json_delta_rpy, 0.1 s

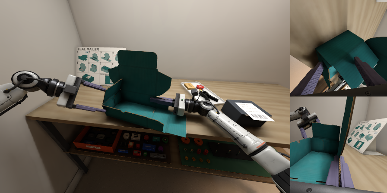R 595 52 58, 17 99 -4, 99 -17 -1, 2. L 500 273 88, 43 -73 -53, 79 3 61, 90. Base. Head 10 34. Camera 157 16 366, 82 15 -55, 18 -98 0

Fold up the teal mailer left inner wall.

{"right": {"grip": 0.00}, "left": {"position": {"x": -0.1, "y": -3.5, "z": -0.7}, "rotation": {"roll": 3.9, "pitch": 0.9, "yaw": -1.0}, "grip": 0.67}}
